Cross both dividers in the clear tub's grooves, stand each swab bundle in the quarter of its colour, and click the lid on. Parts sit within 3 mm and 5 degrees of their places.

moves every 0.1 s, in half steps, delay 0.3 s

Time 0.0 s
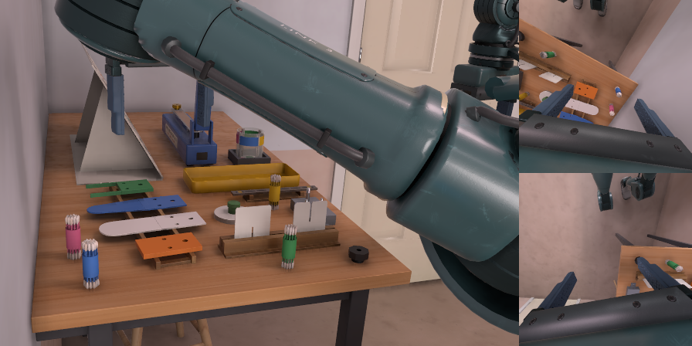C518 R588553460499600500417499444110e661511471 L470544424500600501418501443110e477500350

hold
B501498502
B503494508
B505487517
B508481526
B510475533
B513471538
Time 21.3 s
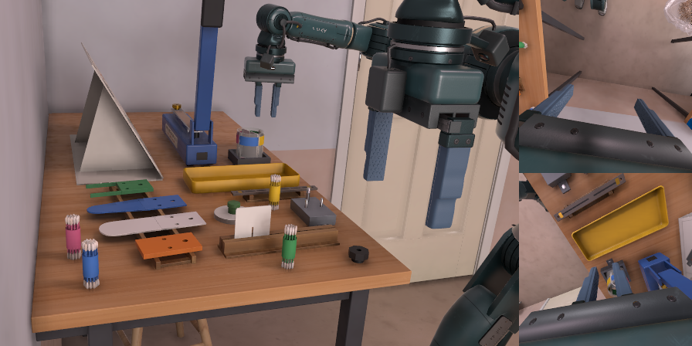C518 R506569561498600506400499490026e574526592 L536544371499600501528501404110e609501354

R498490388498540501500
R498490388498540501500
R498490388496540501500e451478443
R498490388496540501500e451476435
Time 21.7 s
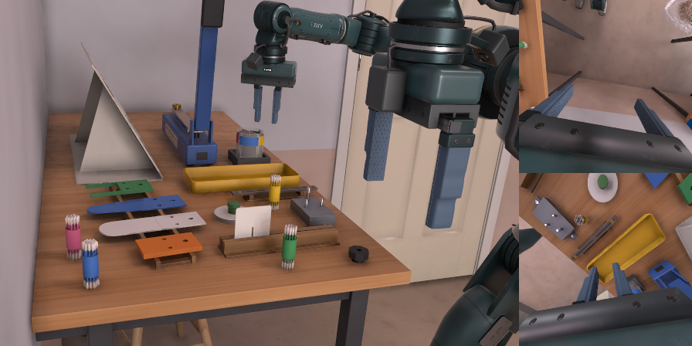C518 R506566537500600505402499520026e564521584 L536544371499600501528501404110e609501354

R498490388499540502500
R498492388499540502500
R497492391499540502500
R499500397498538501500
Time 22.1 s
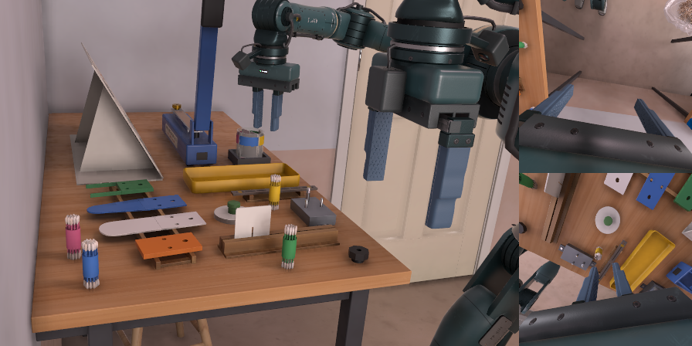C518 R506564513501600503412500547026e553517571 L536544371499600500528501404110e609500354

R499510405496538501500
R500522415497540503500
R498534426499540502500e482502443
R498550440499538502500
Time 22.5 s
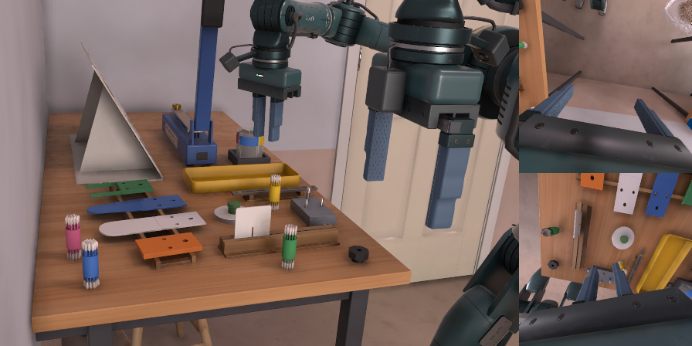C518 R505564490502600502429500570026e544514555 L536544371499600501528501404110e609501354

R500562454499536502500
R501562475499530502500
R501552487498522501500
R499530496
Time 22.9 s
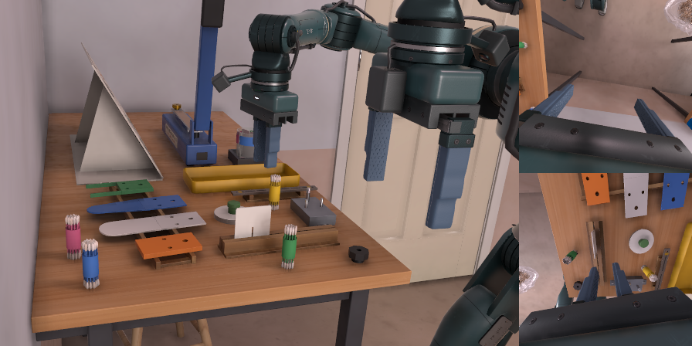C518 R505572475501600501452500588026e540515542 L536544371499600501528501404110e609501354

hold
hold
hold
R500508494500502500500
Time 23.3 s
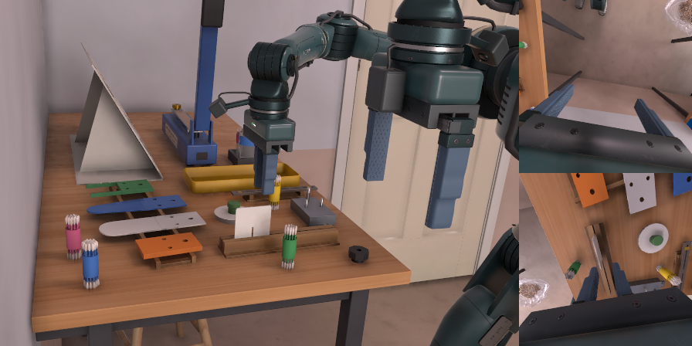C518 R505581472501600500464500593026e538520539 L536544371499600501528501404110e609501354

R500516485
R502522483501500502500
R500524485
R500526492
R499526496
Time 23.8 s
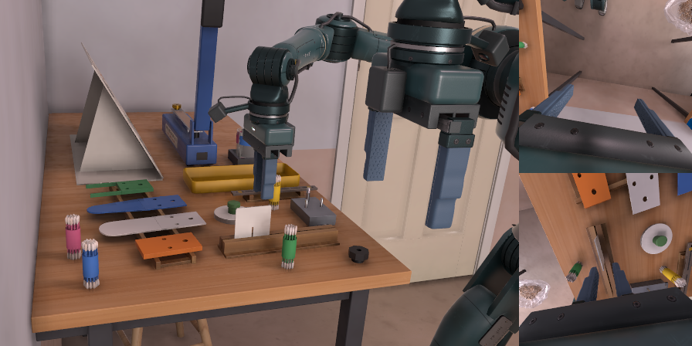C518 R505583470500600500465500594026e538521538 L536544371499600501528501404110e609501354

R500526500
R500524500
R500514500
hold
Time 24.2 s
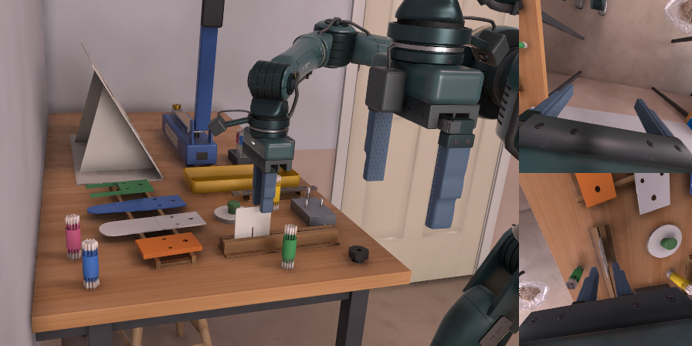C518 R505589469500600500464500593026e538523536 L536544371499600501528501404110e609501354

hold
R500500500500500500474
hold
hold
hold
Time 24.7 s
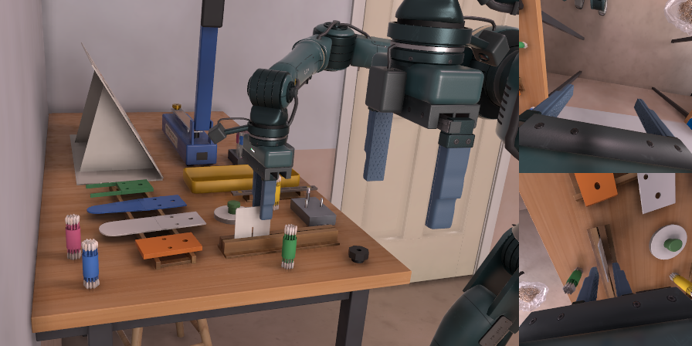C518 R505591469500600500464500593026e537525536 L536544371499600501528501404110e609501354

hold
hold
hold
hold
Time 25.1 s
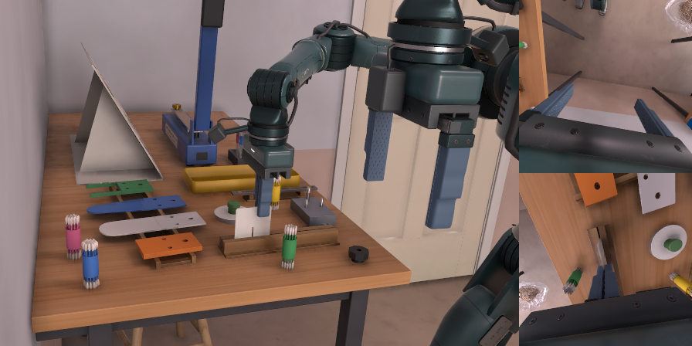C518 R505591469500600500464500593001e537525536 L536544371499600501528501404110e609501354

R500480500
R500458500500502500500
R500448500500508500500
R503450503500516500500
R507450509500526500500
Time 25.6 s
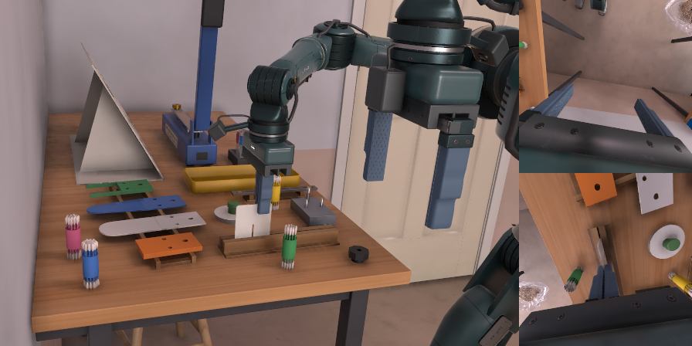C518 R505589469500600500464500593001e537524536 L536544371499600501528501404110e609501354

R511448516500534500500
R513454523500538500500
R517460531500538500500e513470534
R519466540500538500500
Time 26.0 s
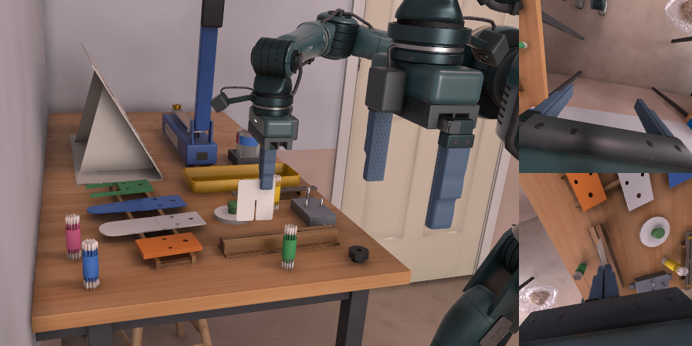C518 R506578470500600500478500598001e538519537 L536544371499600501528501404110e609501354

R523472546500538500500
R524478551499538498500
R526482555501538498500
R529486560502538499500
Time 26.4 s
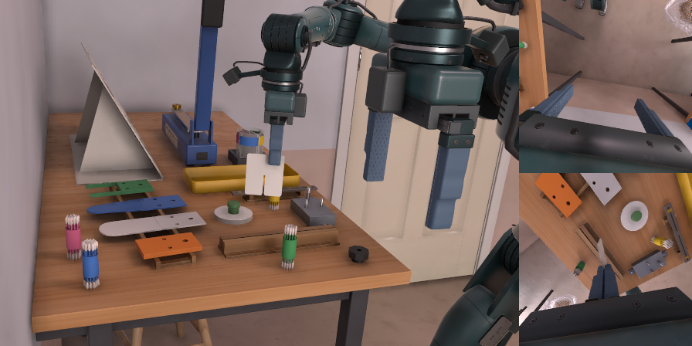C518 R510569477499600500507500600001e541513544 L536544371499600501528501404110e609501354

R530492564500538500500
R532494570500538500500
R532496572500538500500
R530496573500538500500
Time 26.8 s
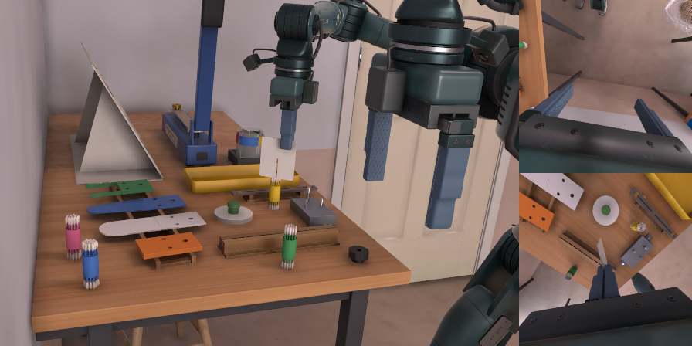C518 R516566489500600500534500594001e546512556 L536544371499600501528501404110e609501354

R525496574500538500500
R519494576502538499500
R516492574501536498500
R510492574499536498500
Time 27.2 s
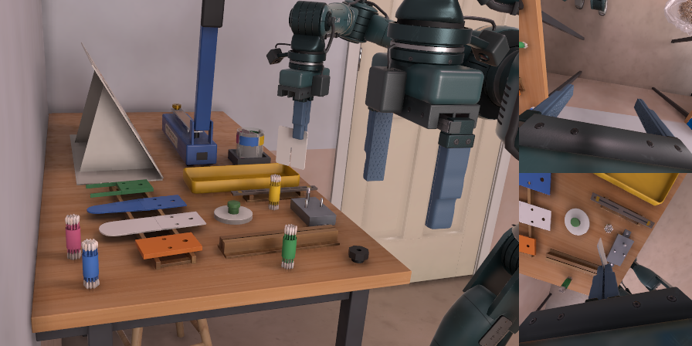C518 R522565505500600499560501580001e554513571 L536544371499600501528501404110e609501354

R504490574500538500500
R500488575502538499500
R496486576502538499500
R488484576500538500500
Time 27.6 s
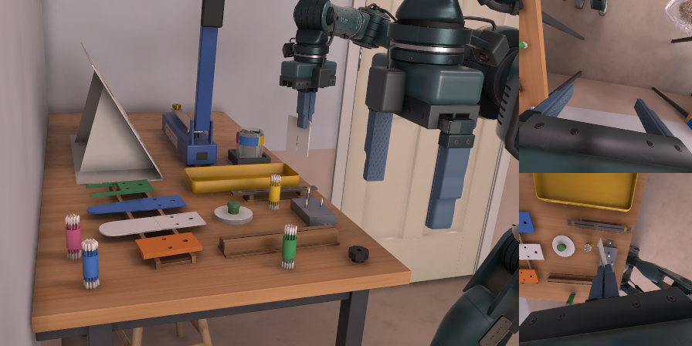C518 R525563521500600499579500561001e564517583 L536544371499600501528501404110e609501354

R481484576500538500500
R478482577502538499500
R473480576502538501500
R467476577501536502500e514496506
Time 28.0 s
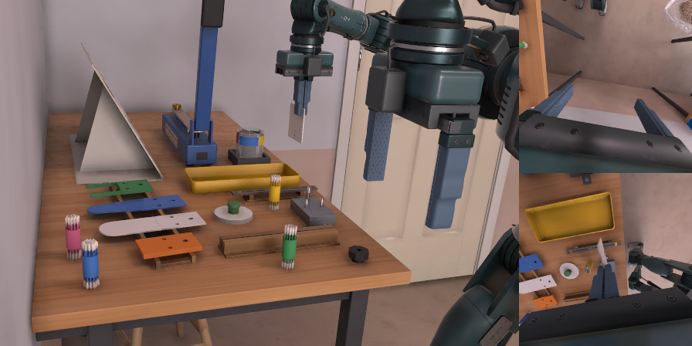C518 R523560537500600499593500536001e573521590 L536544371499600501528501404110e609501354

R461476577500536500500
R459476576500538500500
R456478574502538499500
R456482572502538501500
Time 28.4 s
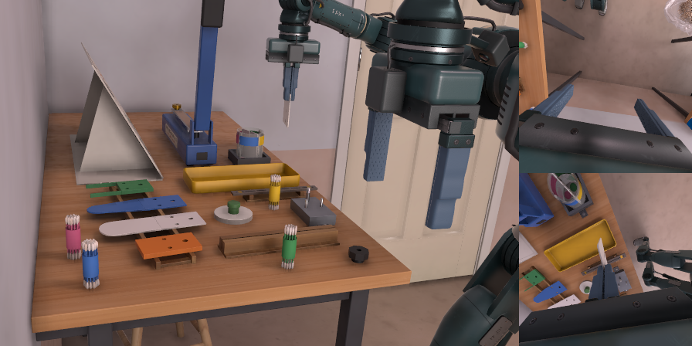C518 R517556554500600499600500509001e578522593 L536544371499600501528501404110e609501354

R457486570502538501500
R460494565502538501500
R463500560500538500500
R465510555500538500500
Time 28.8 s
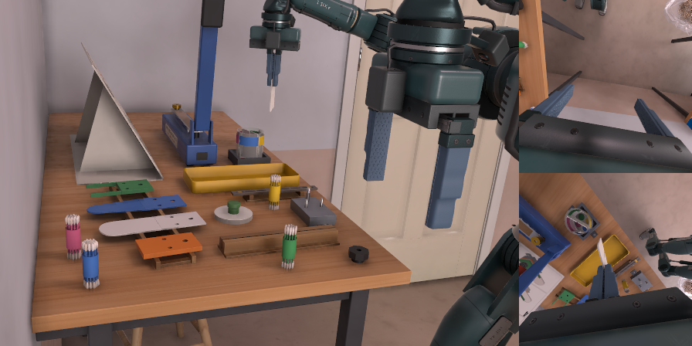C518 R508551570500600499598500481001e576521592 L536544371499600501528501404110e609501354

R468516550502536501500
R473528545502536501500
R475536538501538502500
R481550530501538502500
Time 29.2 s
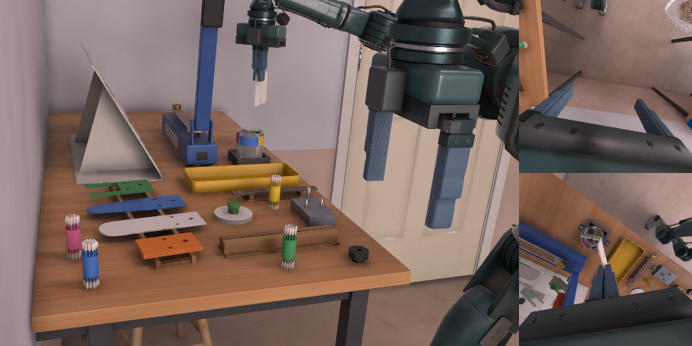C518 R500552583500600499589499454001e572519590 L536544371499600501528501404110e609501354

R487558522500536500500
R493554512500528500500
R497544505501520502500
R501524502501510502500
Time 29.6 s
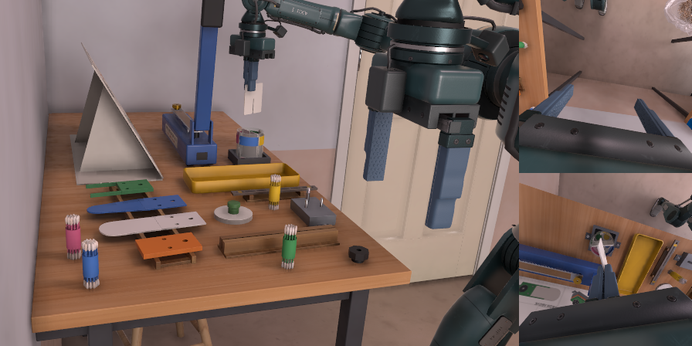C518 R495561590500600500573500431001e569520588 L536544371499600501528501404110e609501354

R501508502
R500500500500500500500
hold
R499500498
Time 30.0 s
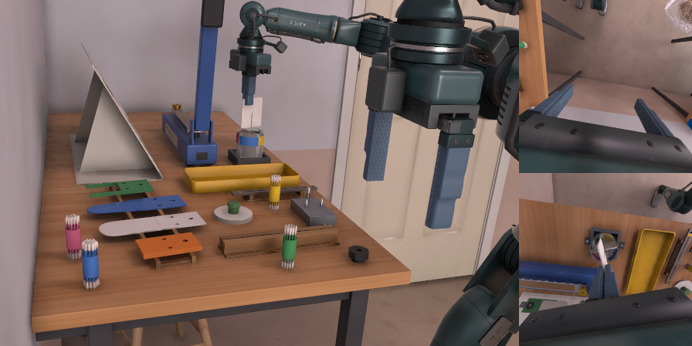C518 R495569592499600500563500423001e570523589 L536544371499600501528501404110e609501354

R498504499e499492498
R498510499501502498500
R500514500
R500518500
R500516500
R500512500
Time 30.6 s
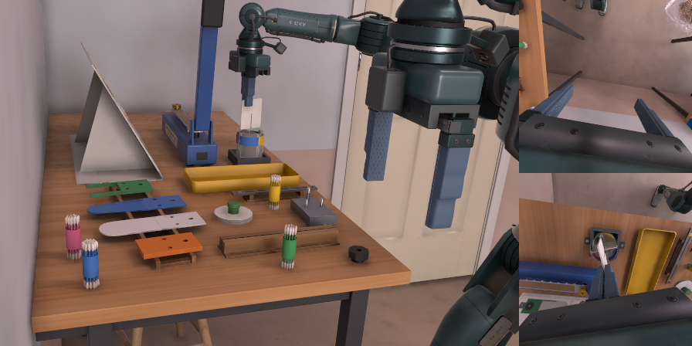C518 R494570591500600500563500422001e569522588 L536544371499600501528501404110e609501354

R500508500
hold
hold
hold
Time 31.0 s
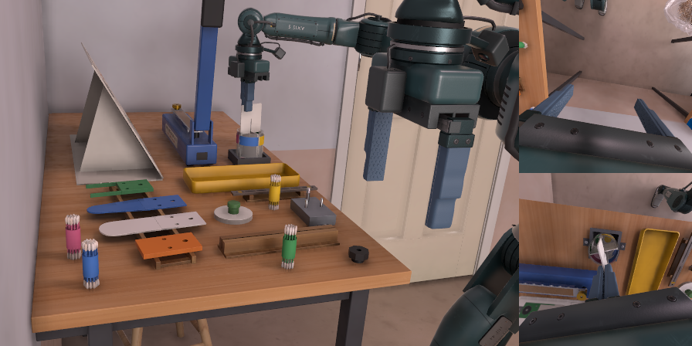C518 R494573591500600500563500422001e569523588 L536544371499600501528501404110e609501354

R500512500
R500528500
R502544499
R502554499
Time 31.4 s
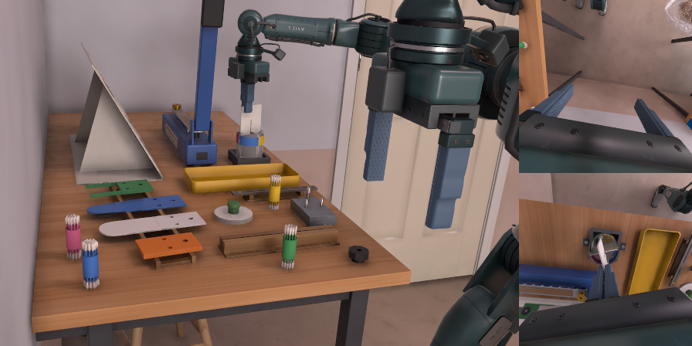C518 R494573591500600500563500422001e569523588 L536544371499600501528501404110e609501354

R500552500
R500546500
R500534500
R500524500
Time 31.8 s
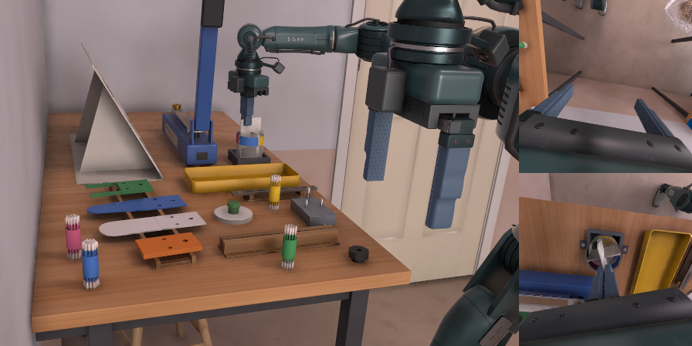C518 R495583591500600500563500422001e569525589 L536544371499600501528501404110e609501354

R500516500
R500512500
R500506500
hold
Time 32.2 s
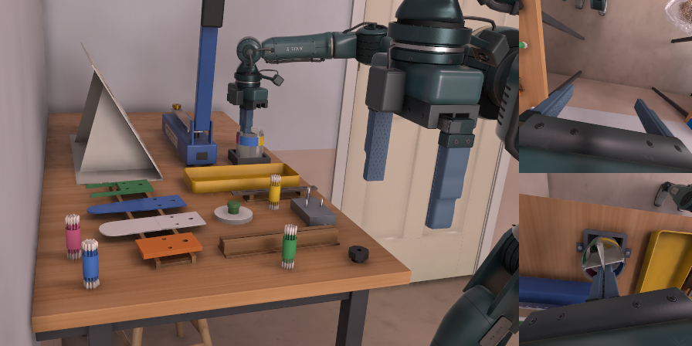C518 R494590591500600500562500422001e569527588 L536544371499600501528501404110e609501354

hold
R500506500500500500513
hold
hold
hold
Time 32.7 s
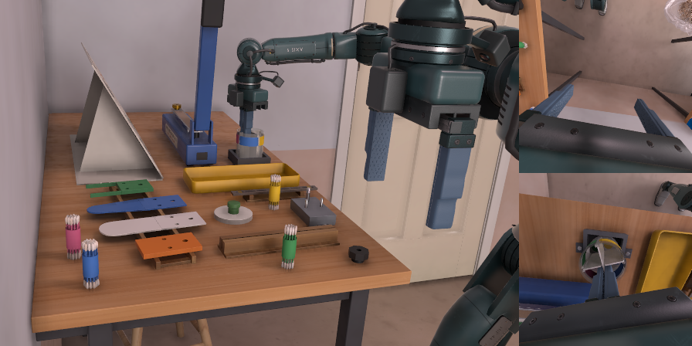C518 R494590591500600501562500422001e569527588 L536544371499600501528501404110e609501354

hold
hold
R500478500
R502458499500498500528
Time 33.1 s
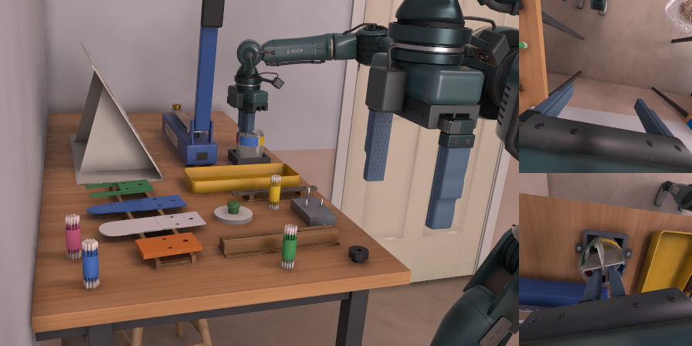C518 R495591591500600501562500422014e569527589 L536544371499600501528501404110e609501354

R516446491500494500500
R532448479500488500500
R542456449498480501500
R542468418499474498500
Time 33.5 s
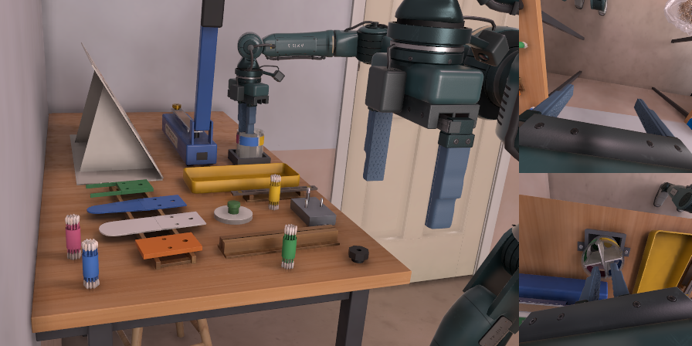C518 R495585591500600500563500423024e570527589 L536544371499600501528501404110e609501354

R530486398499472498500
R517502389500474500500
R512510387500476500500e477486485
R511508387498476499500
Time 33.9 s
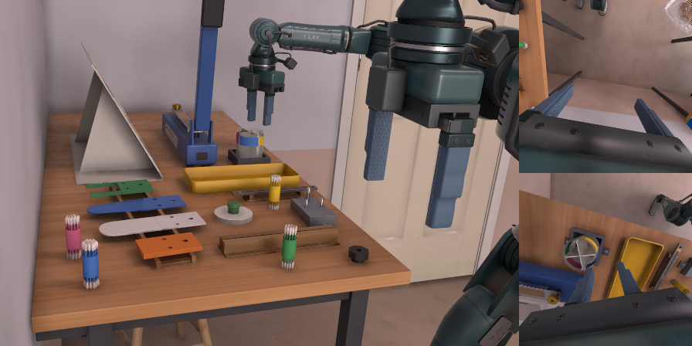C518 R503577578500600500575500433042e577526593 L536544371499600501528501404110e609501354

R512504387498476499500
R515506388498478499500
R515504390500478500500
R517502389500478500500
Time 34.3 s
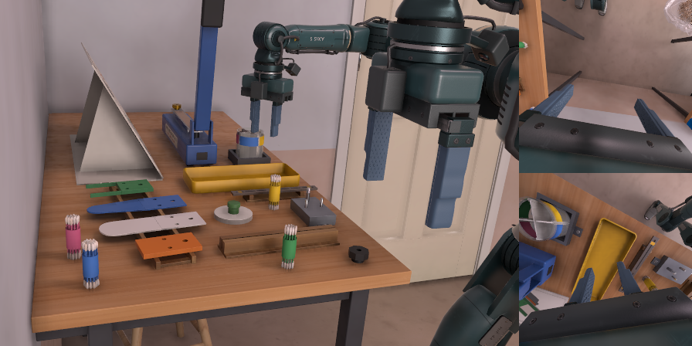C518 R506578554500600500585500448042e573524591 L536544371499600501528501404110e609501354

R517506389498476501500
R516512398498476499500e457484458
R511518426498478499500
R507520457500480500500
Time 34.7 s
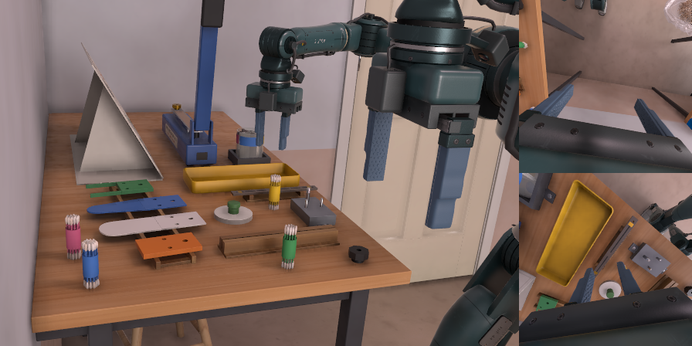C518 R510579530500600500593500463042e564522584 L536544371499600501528501404110e609501354

R503514482500488500500
hold
hold
R500512500
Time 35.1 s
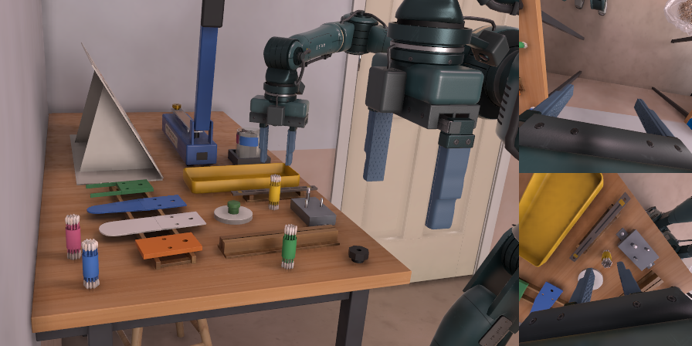C518 R512583516500600500598500478042e557520576 L536544371499600501528501404110e609501354

R500522500498500501500
R500528500
R500526500
R502524499
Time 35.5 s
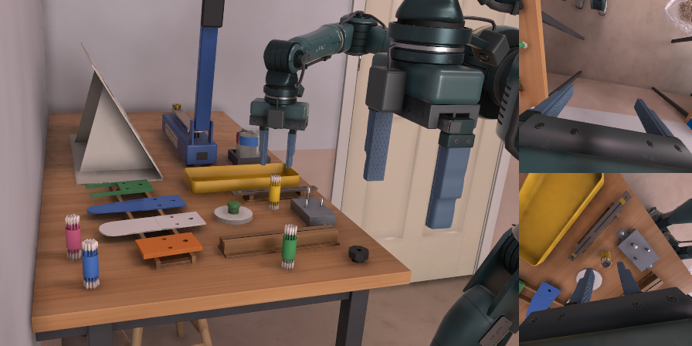C518 R512585516501600500598499478042e556521576 L536544371499600501528501404110e609501354

R500520500
R500512500
hold
hold
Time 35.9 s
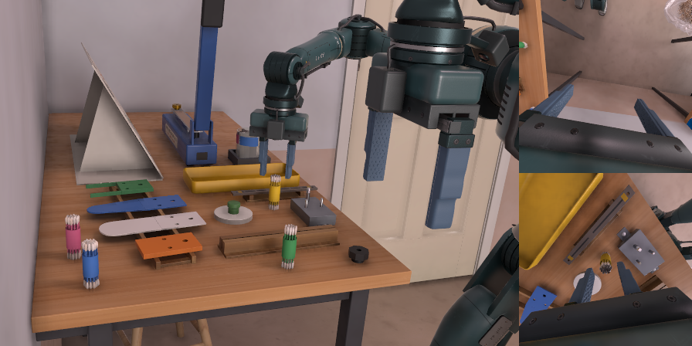C518 R512590516500600499598500479042e556523576 L536544371499600501528501404110e609501354

hold
R500500500500500500478
hold
hold
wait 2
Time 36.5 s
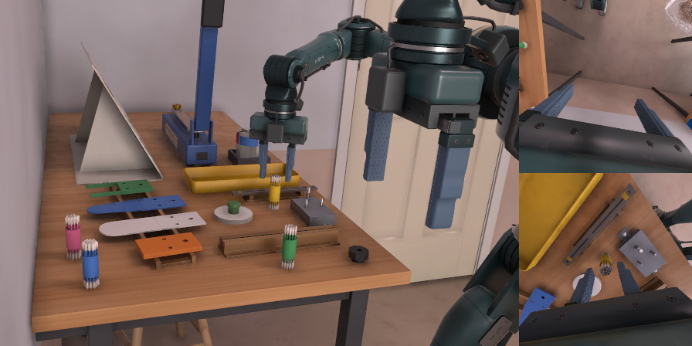C518 R512591516500600499598500478041e556523576 L536544371499600501528501404110e609501354

hold
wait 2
R500476506500498500500
R500450516500494500500
R498432538500488500500
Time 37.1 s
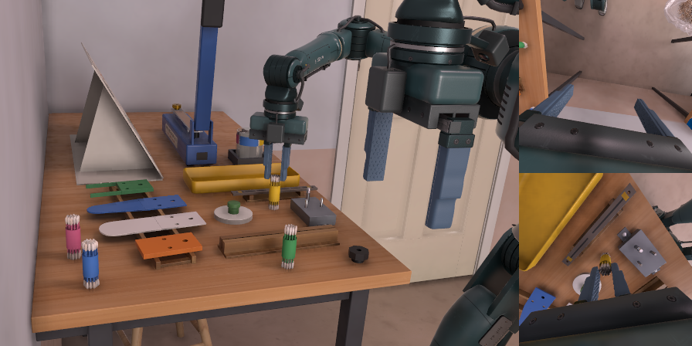C518 R512591516500600499598500478022e556523576 L536544371499600501528501404110e609501354

R498428561500484500500
R494446583500480500500
R491468596500478500500
R487488603500478500500
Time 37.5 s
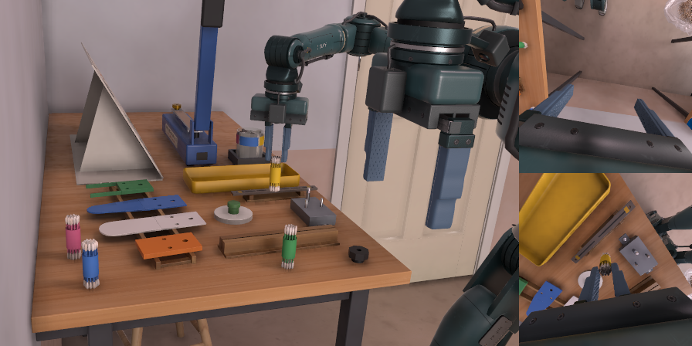C518 R512580522500600499599500485022e559521579 L536544371499600501528501404110e609501354

R485496606500478500500
R485496606502478499500
R485492606502478499500
R487484603502480499500
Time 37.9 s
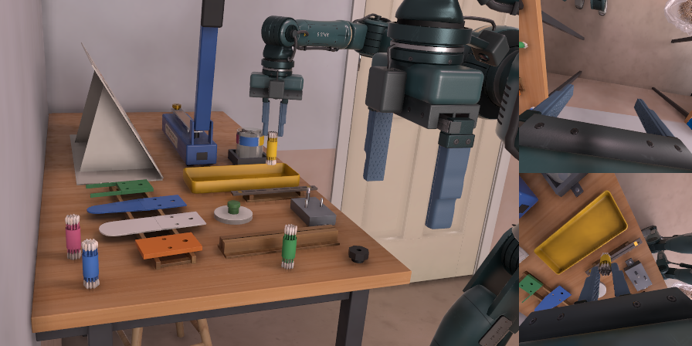C518 R510574542500600499600500500022e568523588 L536544371499600501528501404110e609501354

R484478602500480500500e522496511
R484470600500480500500
R484468600500478500500
R486474599502476499500
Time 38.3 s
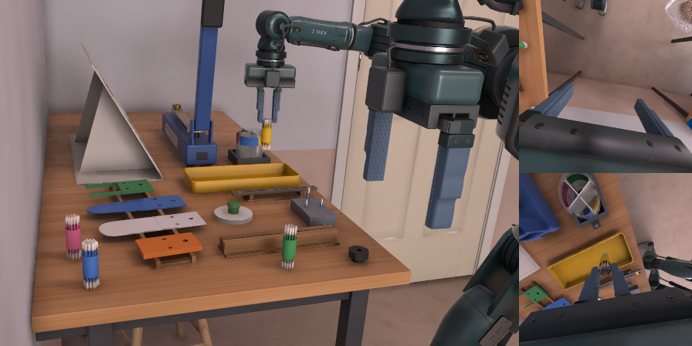C518 R507571565500600499599500516022e575525592 L536544371499600501528501404110e609501354

R486482593502474501500
R489498565502476501500
R493512535500482500500
R497512513500490500500
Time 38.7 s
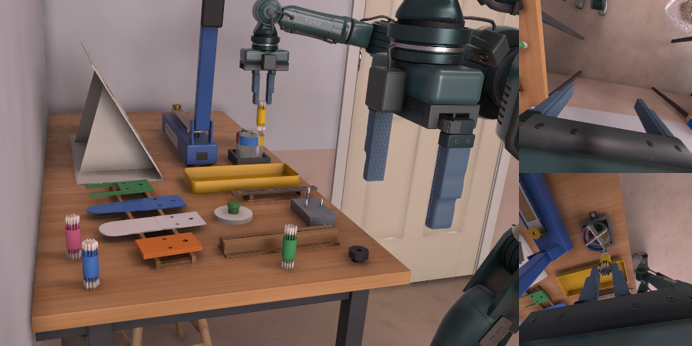C518 R503565586500600499595500532022e577524593 L536544371499600501528501404110e609501354

R499506504
hold
hold
R501504496
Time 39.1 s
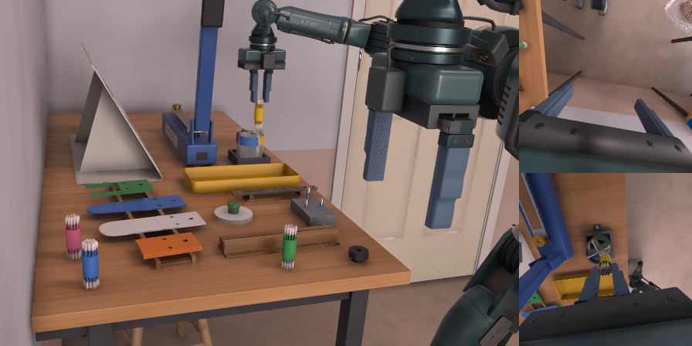C518 R502567593500600499591500542022e576524593 L536544371499600501528501404110e609501354

R503510495
R501516498
R501522498
R499528498
R500536500
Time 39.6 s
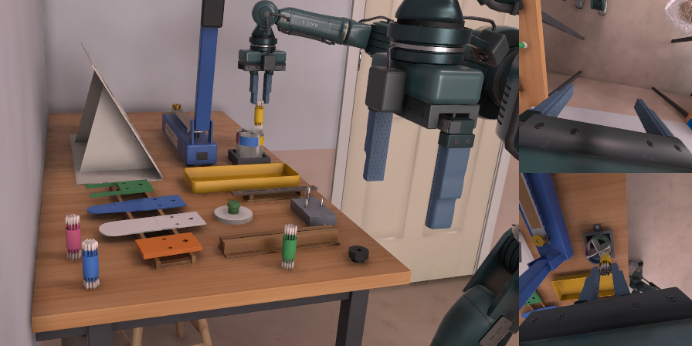C518 R502568593500600499591501542022e577525593 L536544371499600501528501404110e609501354

R500546500501500502500
R500554500
R500550500
R500538500
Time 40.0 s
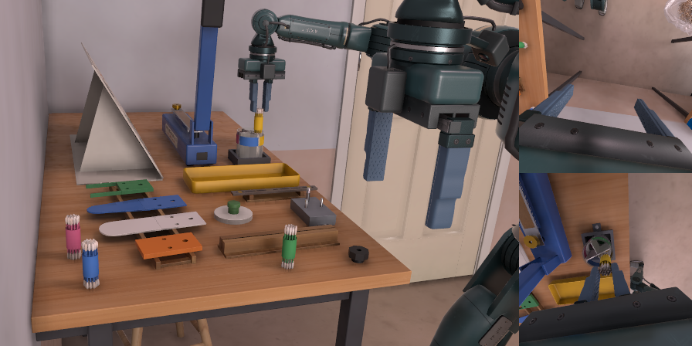C518 R502574593500600499591500542022e577526594 L536544371499600501528501404110e609501354

R500524500
R500512500
R500504500
hold
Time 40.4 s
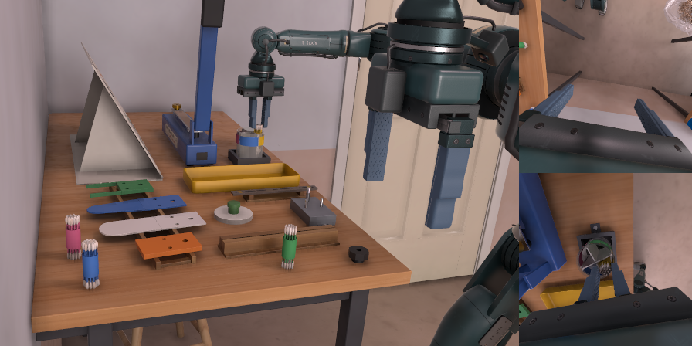C518 R502584593499600499591501542022e578528594 L536544371499600501528501404110e609501354

hold
R500500500500500500506
hold
hold
hold
